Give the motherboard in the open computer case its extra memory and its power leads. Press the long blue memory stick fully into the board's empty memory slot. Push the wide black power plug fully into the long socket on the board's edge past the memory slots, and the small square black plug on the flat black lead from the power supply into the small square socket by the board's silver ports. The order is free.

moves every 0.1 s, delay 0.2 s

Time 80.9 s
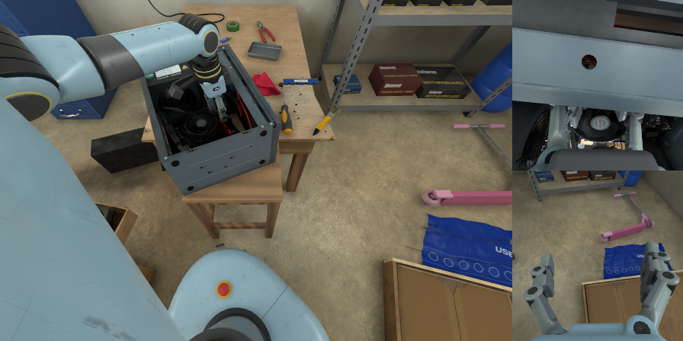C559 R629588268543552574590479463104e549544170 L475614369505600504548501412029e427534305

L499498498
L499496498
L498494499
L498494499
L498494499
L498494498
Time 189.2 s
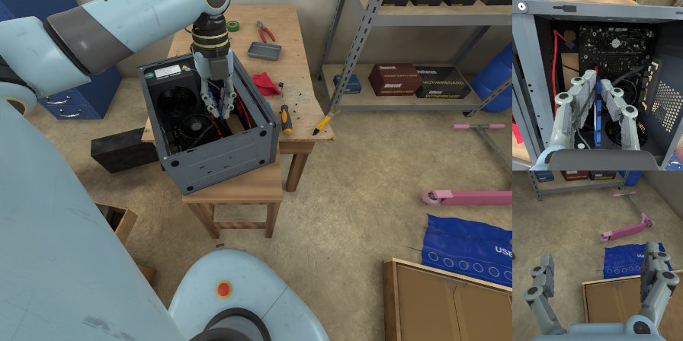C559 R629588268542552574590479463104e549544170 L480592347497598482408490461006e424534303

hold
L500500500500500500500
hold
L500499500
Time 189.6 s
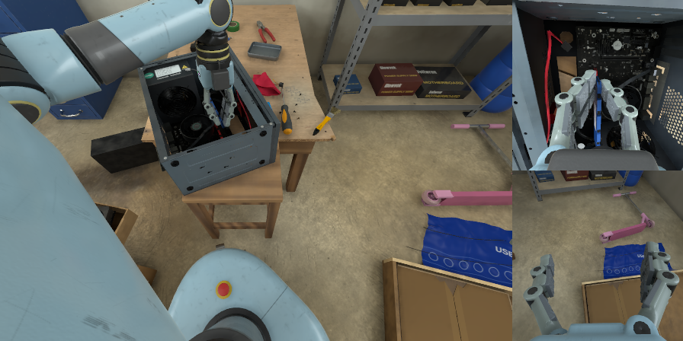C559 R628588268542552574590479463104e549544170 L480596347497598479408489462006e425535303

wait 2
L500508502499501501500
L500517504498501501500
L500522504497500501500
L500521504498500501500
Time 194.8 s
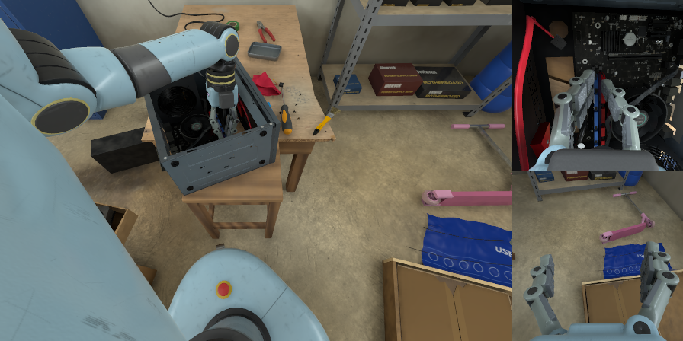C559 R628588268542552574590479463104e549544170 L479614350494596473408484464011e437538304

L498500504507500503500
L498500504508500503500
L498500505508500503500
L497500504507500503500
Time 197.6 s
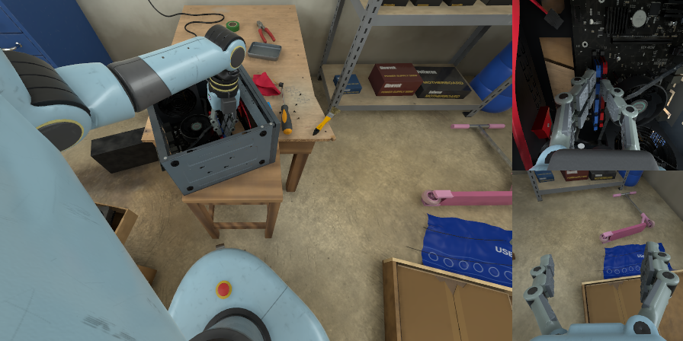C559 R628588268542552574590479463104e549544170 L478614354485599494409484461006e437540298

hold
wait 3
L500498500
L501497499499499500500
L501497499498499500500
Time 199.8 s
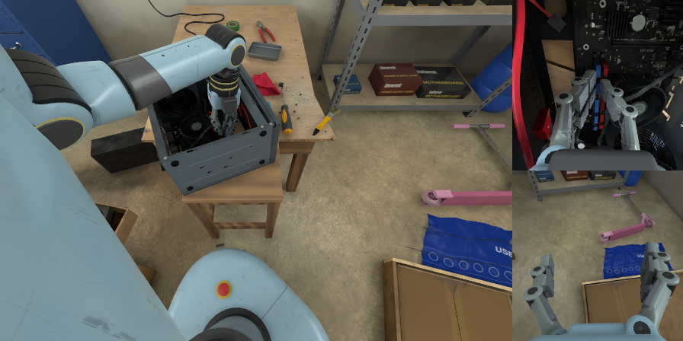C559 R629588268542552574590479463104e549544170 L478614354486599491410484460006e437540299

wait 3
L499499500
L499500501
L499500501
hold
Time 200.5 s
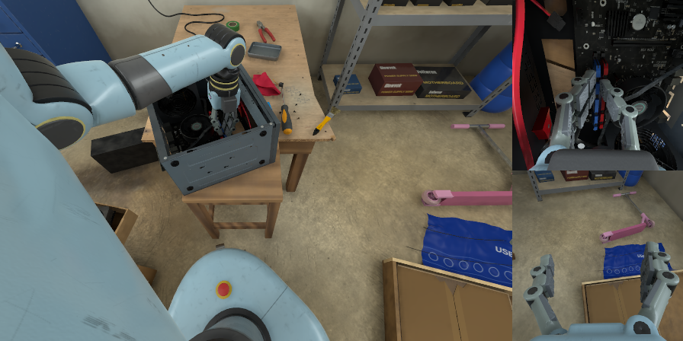C559 R628588268542552574590479463104e549544170 L478614354486599491410484460006e437540299

L499500500
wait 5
L500500500500500501505
hold
hold
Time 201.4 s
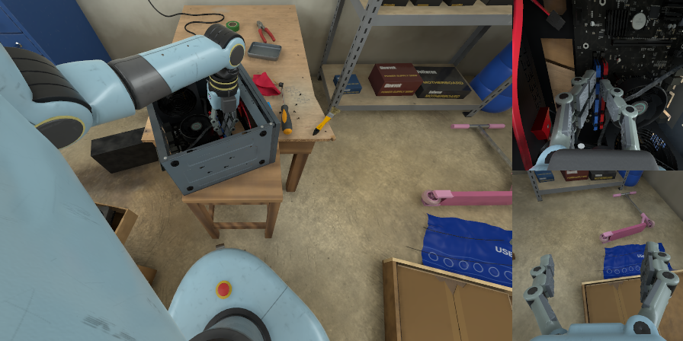C559 R628588268542552574590479463104e549544170 L478614354486599491410484460006e437540299

L500499500
hold
hold
hold
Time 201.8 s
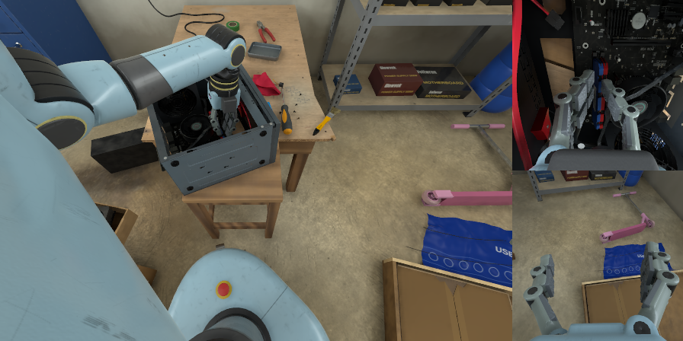C559 R628588268542552574590479463104e549544170 L478614354485598491410483460011e438540300

L500498500
L500496501500500499489
L499497504499500497500
L498498508499500494500
L498500510499500493500
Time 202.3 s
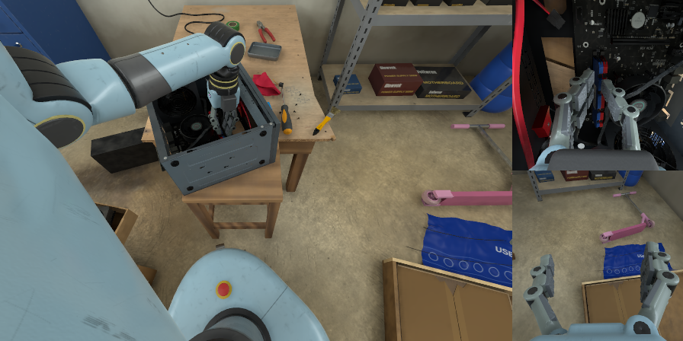C559 R628588268542552574590479463104e549544170 L478613355487599491410484460004e436539300

L498500509500499494500
L499500505
L499500502500500499500
hold
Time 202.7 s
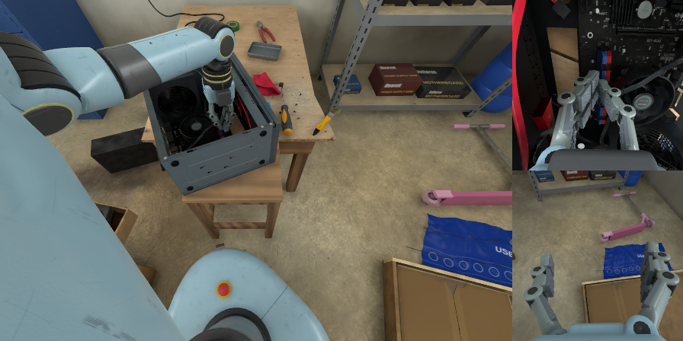C559 R629588268542552574590479463104e549544170 L477613359495599490409491459000e433537303

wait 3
L500500500
L500501500
hold
L500501500
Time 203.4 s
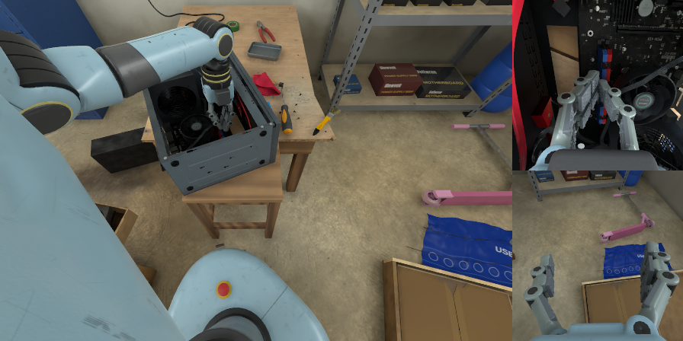C559 R629588268542552574590479463104e549544170 L477614359495599490409491460000e433537303

L500501500
L500502499
hold
L500500500
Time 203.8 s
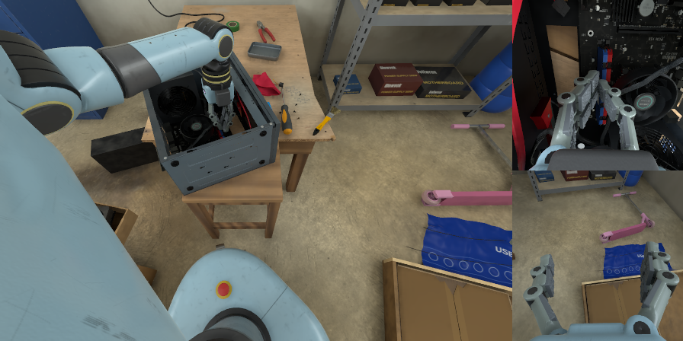C559 R629588268542552574590479463104e549544170 L477614359495599490409491460000e433537303

hold
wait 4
L500500499
L501500500
L502500500
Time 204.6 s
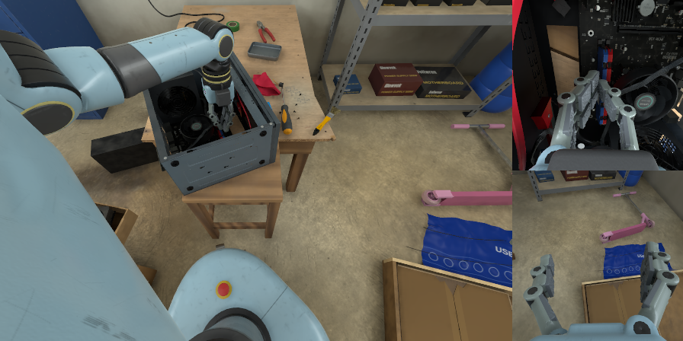C559 R628588268542552574590479463104e549544170 L477614359495599490409491460000e433537303

L502500501
L502501501
L502501501
hold
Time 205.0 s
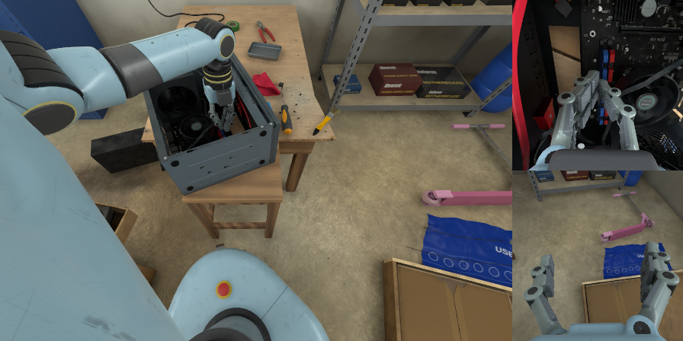C559 R628588268542552574590479463104e549544170 L478614359495599490409491460000e434537304

hold
hold
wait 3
L499502499
L499503499
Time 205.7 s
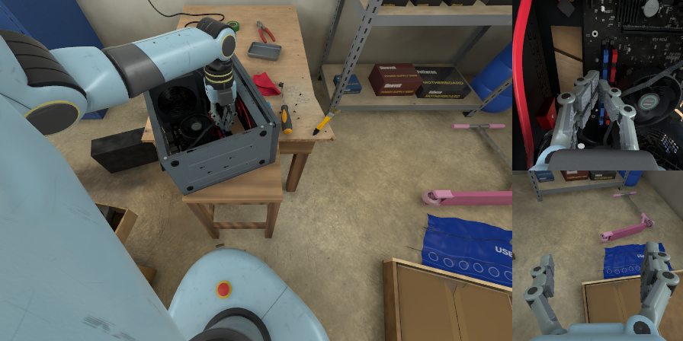C559 R628588268542552574590479463104e549544170 L479614359495599490409491460000e435537304

L498504499
L498505499
L498506499
hold
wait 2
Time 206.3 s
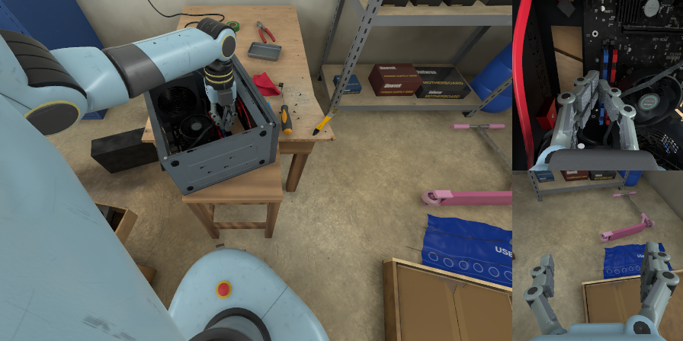C558 R628588268542552574590479463104e549544170 L479614359495599490409491460000e435537304

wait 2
L497507498
L496509498
L496510498
L496511498
L496512498
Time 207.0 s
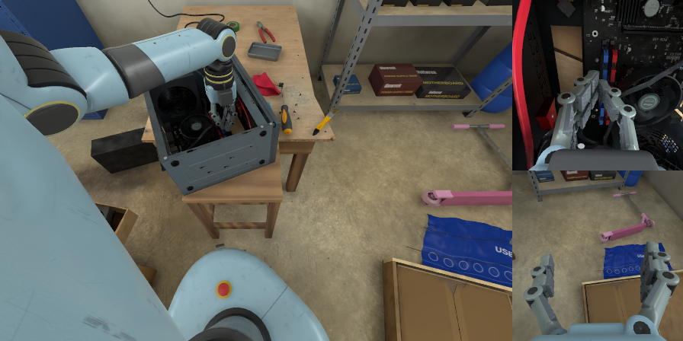C558 R628588268542552574590479463104e549544170 L478614359495599490409491460000e435537304

L495513497
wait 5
L496511498
L496509498
L497506499
L498502499
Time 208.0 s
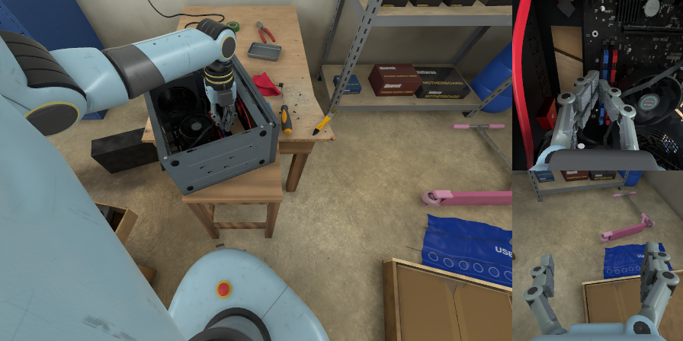C558 R628588268542552574591479463104e549544170 L478614360495599490409491460000e435538304

L498497499
L499490498
L499478498
L499469497
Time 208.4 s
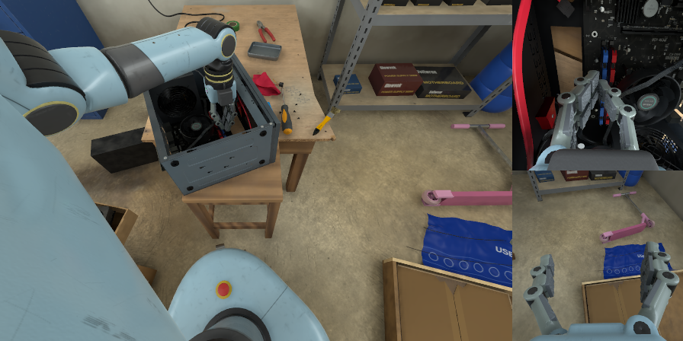C559 R628588268542552574590479463104e549544170 L478613359495599490409491460000e433537303

L499463496
L499460495499500499510
L499454496500500499507
L500451497501500499522
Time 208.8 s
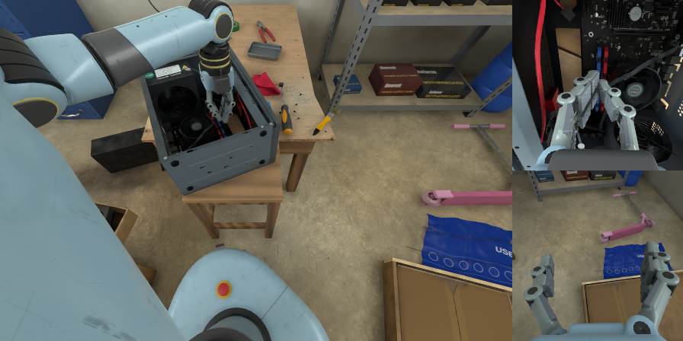C559 R629588268542552574590479463104e549544170 L478600358495599490409492460000e426534305

L502455498502500496500
L503464499502500494535
L503473499502500493500
L505479499502500492531
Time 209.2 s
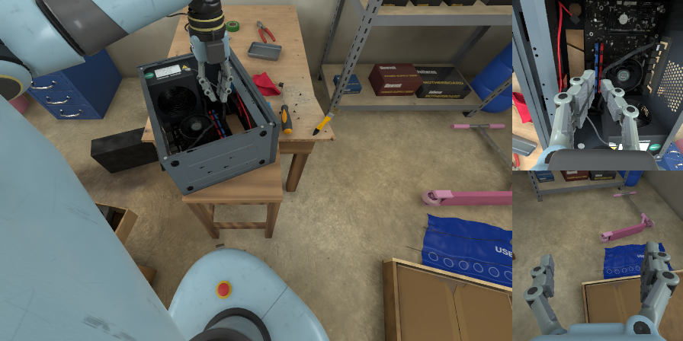C559 R629588268542552574590479463104e549544170 L478581357500600493409497460021e416527311

L506483497502500492500
L506485498502500492529
L505487499503500492500
L505487500503500492530
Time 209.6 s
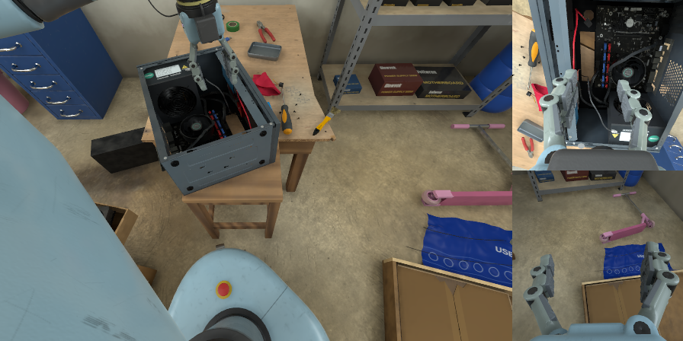C559 R629588268542552574590479463104e549544170 L481573356510599497409508460060e407518314

L505487500503500492500
L505488500503500493517
L504490500502500494500
L504493500501500495500
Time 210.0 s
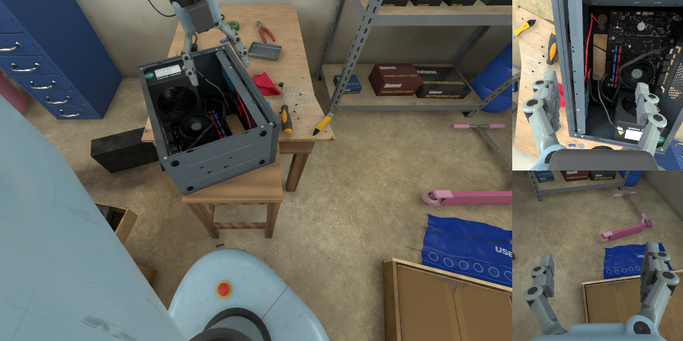C559 R629588268542552574590479463104e549544170 L483567356522597502411522460100e400508318

L502496500
hold
hold
hold
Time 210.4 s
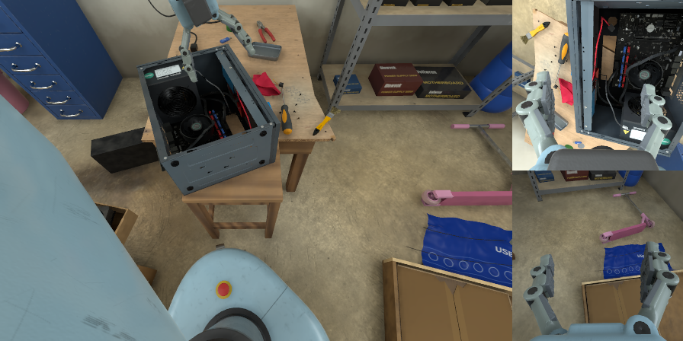C559 R629588268542552574590479463104e549544170 L484565356527596503412526461104e397503320

hold
hold
hold
hold
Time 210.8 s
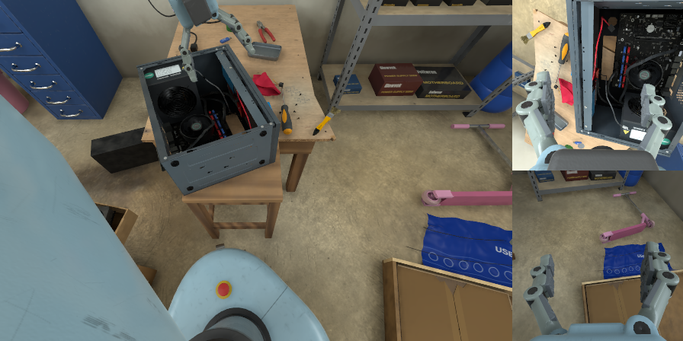C559 R629588268542552574590479463104e549544170 L484565356527596503412526461104e397503320

hold
hold
hold
hold
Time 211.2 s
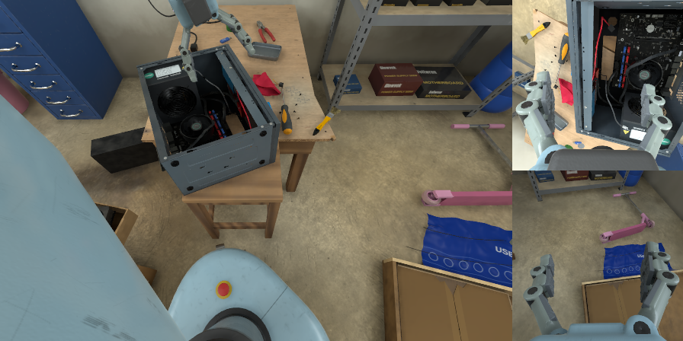C559 R629588268542552574590479463104e549544170 L484565356527596503412526461104e397503320

done
